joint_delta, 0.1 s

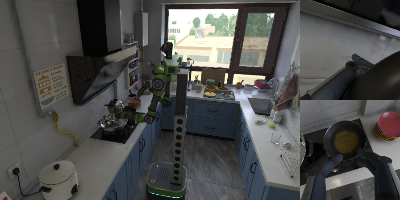R joints 29 -8 132 48 -97 80, 481 -322 487, 56 -13 -82, -24 -97 0, 34, tips 0 -26 145, 12 25 146, -12 25 147. L joints -3 8 87 96 -49 4, 718 84 532, 98 -21 5, -21 -97 14, 0, tips 0 13 145, 12 35 59, -12 33 57. Torso joints 768. Base. Camera -236 1931 1437, 21 -90 -38, -97 -23 0

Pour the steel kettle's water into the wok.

R501499501500500499501t500500500i500500500m500500500 L503498489559500491500t500497500i500467467m500452460 B500500500
